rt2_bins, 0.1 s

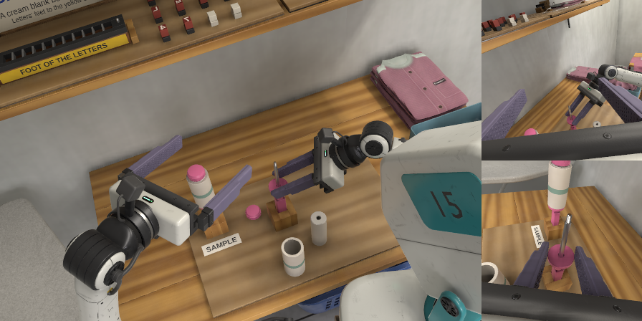R 490 251 165, 8 81 -58, 99 -10 0, 46. L 325 348 478, 82 -49 -29, -53 -85 -4, 128. Camera -182 209 1095, 62 11 -77, 0 -99 -14

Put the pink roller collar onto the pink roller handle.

0 128 128 123 128 128 128 177 128 128 128 128 128 128 0
